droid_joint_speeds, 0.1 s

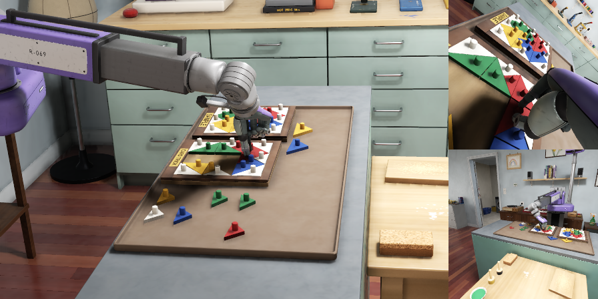R joints 24 83 186 37 -89 -100, 675 -152 43, 0 0 -100, 28 96 0, 0, tips 15 37 122, 16 64 122, 7 33 73, -8 29 66, -17 31 58. Torso joints 701. Base. Camera 631 -1771 688, -1 93 -37, 100 -2 -6

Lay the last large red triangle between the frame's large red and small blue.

[0.00, 0.08, -0.011, 0.00, -0.06, 0.05, 0.93, 0.000, -0.030, 0.000, -0.001, 0.010, 0.005, -0.005, 0.010, 0.041, -0.004, 0.005, 0.039, -0.006, -0.001, 0.015, 0.000, 0.000, 0.000, 0.00]
